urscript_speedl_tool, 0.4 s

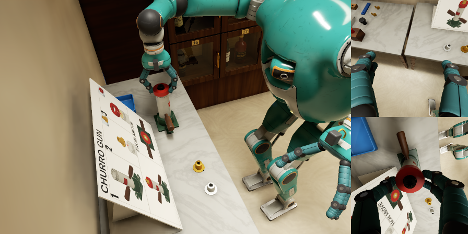R -98 548 725, 1 100 1, 100 -1 6, 48, tips 0 -33 145, 12 32 147, -12 32 146. L 241 530 316, -60 72 -34, -42 8 90, 126, tips 0 75 145, 12 -74 147, -12 -74 147. Base. Camera 711, -6 69 72, 100 9 0

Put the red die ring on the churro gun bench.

speedl(in_tool([0.001, -0.001, -0.005, 0.01, 0.00, -1.73]), a=5) # right
rq_move(190) # right
set_thumb([0.000, 0.000, 0.000]) # right
set_index([0.000, 0.000, 0.000]) # right
set_middle([0.000, 0.000, 0.000]) # right
speedl(in_tool([0.000, 0.000, 0.000, 0.00, 0.00, 0.00]), a=5) # left
rq_move(0) # left
set_thumb([0.000, 0.000, 0.000]) # left
set_index([0.000, 0.000, 0.000]) # left
set_middle([0.000, 0.000, 0.000]) # left
set_base([0.000, 0.000, 0.000])
